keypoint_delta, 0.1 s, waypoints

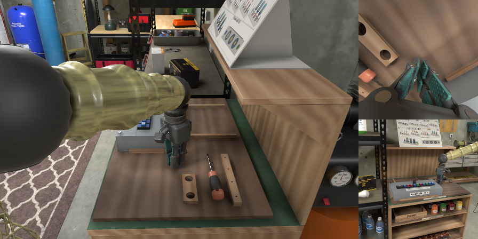R -6 517 639, 2 100 2, -61 -1 79, 8. Camera 558, 0 50 86, 100 -1 0

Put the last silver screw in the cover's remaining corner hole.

R497448508495499506505499494
